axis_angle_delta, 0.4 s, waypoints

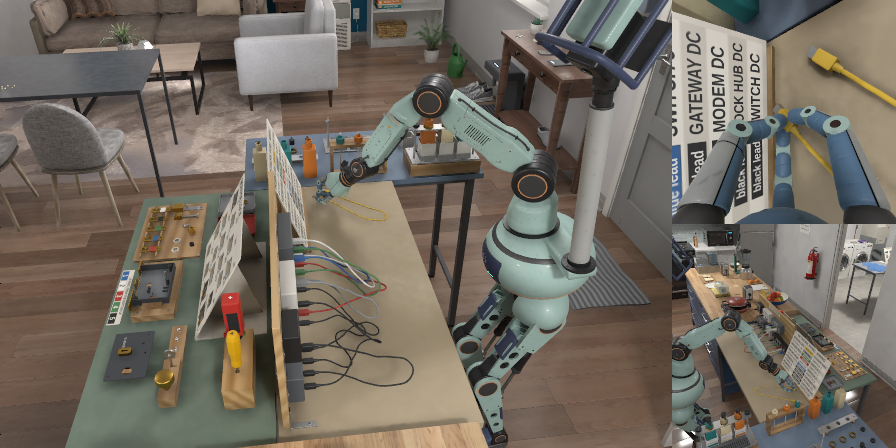R 580 -369 901, 56 -48 -68, -51 45 -74, 6, tips 0 -5 145, 14 6 146, -12 6 146. Base. Camera 701 1352 1965, -8 -82 -57, -99 11 -2

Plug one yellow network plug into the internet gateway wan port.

position: -4.3 4.9 2.6; rotation: 0.14 0.93 0.34 3.5; gripper: 0.0; thumb: 0.0 0.5 -0.3; index: -1.6 -0.6 -0.9; middle: 1.6 -0.6 -0.9
base: 0.0 0.0 0.0
